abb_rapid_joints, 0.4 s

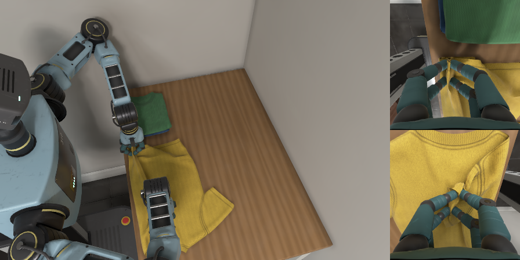R joints 105 37 -125 127 -95 62 88, 337 -117 34, -2 0 -100, -100 2 2, 0, tips 17 -2 130, 19 11 132, -19 -1 129, -19 -16 129. L joints 99 58 -125 140 -108 70 83, 290 179 29, -1 0 -100, 100 -2 -1, 0, tips 19 -3 128, 19 -17 130, -19 -20 129, -19 -5 128. Torso joints 667. Base. Camera 349 -473 1033, 15 55 -82, 97 -26 1
T_ROB_R: MoveAbsJ [105.1,37.2,-125.3,126.9,-95.0,62.2,88.1], vmax, fine, tool0;
T_ROB_R: g_MoveTo 0.0;
T_ROB_R: Set_thumb [17.4,-2.2,129.7];
T_ROB_R: Set_index [18.6,11.3,131.9];
T_ROB_R: Set_middle [-18.6,-0.6,129.0];
T_ROB_R: Set_ring [-18.6,-15.8,129.3];
T_ROB_L: MoveAbsJ [99.2,57.7,-124.6,140.3,-107.6,69.6,83.1], vmax, fine, tool0;
T_ROB_L: g_MoveTo 0.0;
T_ROB_L: Set_thumb [19.2,-2.7,127.7];
T_ROB_L: Set_index [18.6,-17.5,129.6];
T_ROB_L: Set_middle [-18.6,-19.9,129.3];
T_ROB_L: Set_ring [-18.6,-4.5,127.6];
Set_torso [667.0];
Set_base [0.0,0.0,0.0];

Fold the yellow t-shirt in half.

T_ROB_R: MoveAbsJ [104.8,36.9,-125.6,126.7,-96.6,61.7,88.8], vmax, fine, tool0;
T_ROB_R: g_MoveTo 0.5;
T_ROB_R: Set_thumb [19.2,31.5,101.5];
T_ROB_R: Set_index [18.6,-39.3,81.6];
T_ROB_R: Set_middle [-18.6,-41.2,83.3];
T_ROB_R: Set_ring [-18.6,30.6,90.5];
T_ROB_L: MoveAbsJ [99.0,57.7,-124.8,140.4,-108.5,69.5,83.4], vmax, fine, tool0;
T_ROB_L: Set_thumb [18.2,-30.6,103.7];
T_ROB_L: Set_index [18.6,29.8,91.2];
T_ROB_L: Set_middle [-18.6,27.5,93.1];
T_ROB_L: Set_ring [-18.6,-42.3,83.7];
Set_base [-0.1,0.0,0.0];
